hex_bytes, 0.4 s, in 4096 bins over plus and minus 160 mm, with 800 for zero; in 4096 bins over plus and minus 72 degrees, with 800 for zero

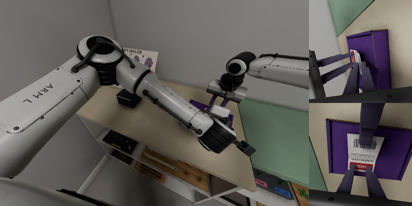R 308 382 375, 12 98 17, -80 -1 60, 30. L 253 362 297, 45 60 66, -33 80 -49, 8. Base. Head 15 42. Camera 1330, 0 67 74, 100 0 0

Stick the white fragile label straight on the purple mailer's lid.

800800800800800800C3D7FB9C16D3800800800EDF800800800800800
